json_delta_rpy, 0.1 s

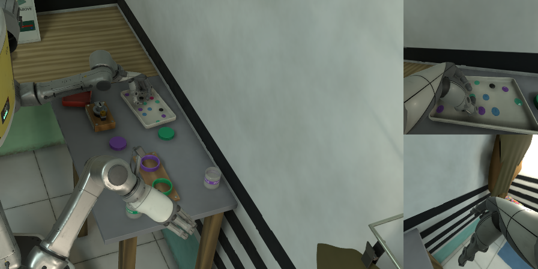R 570 -241 1014, 32 38 -87, 77 -64 0, 104, tips 9 -10 133, 25 112 135, 7 113 135, -11 113 131. L 499 450 816, 39 -31 -87, -62 -79 0, 6, tips 17 -34 123, 18 -67 124, 7 -47 80, -11 -44 71. Camera 454 -1177 2162, 12 73 -67, 99 -6 12

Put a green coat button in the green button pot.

{"left": {"position": {"x": -0.1, "y": 0.0, "z": -4.1}}}
